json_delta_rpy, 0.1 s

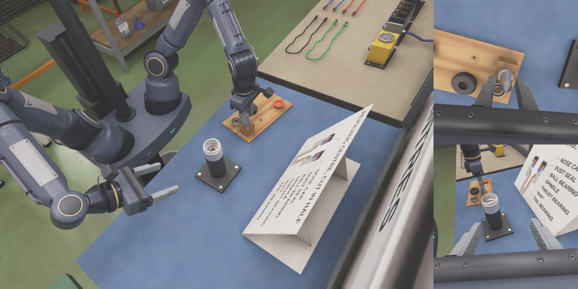R 467 -183 245, 24 86 -45, 96 -27 0, 80. L 450 207 100, 0 0 -100, 0 -100 0, 32. Base. Camera 850 -328 832, -45 41 -79, 79 60 -14

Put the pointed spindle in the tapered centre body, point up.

{"left": {"position": {"x": 0.0, "y": -0.1, "z": 0.0}, "rotation": {"roll": 0.3, "pitch": 0.1, "yaw": 0.0}, "grip": 0.09}}
